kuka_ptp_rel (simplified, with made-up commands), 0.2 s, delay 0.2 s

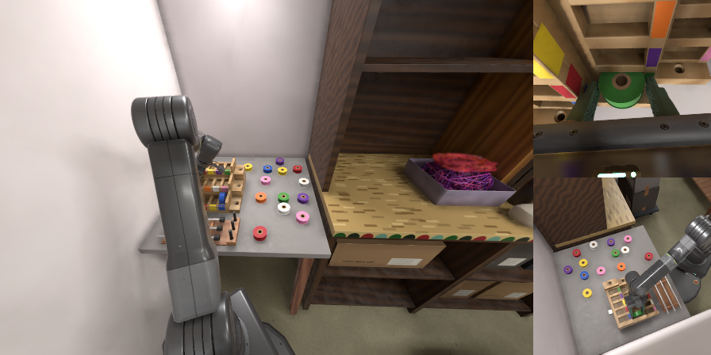R joints 19 43 67 38 59 88, 668 -140 95, 40 42 -81, -81 58 -10, 59. Torso joints 469. Base. Camera -96 -50 619, 66 -45 -60, -56 -83 0

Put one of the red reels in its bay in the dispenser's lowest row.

PTP_REL {A1 0.34, A2 -1.62, A3 0.23, A4 -0.66, A5 1.00, A6 -0.05}
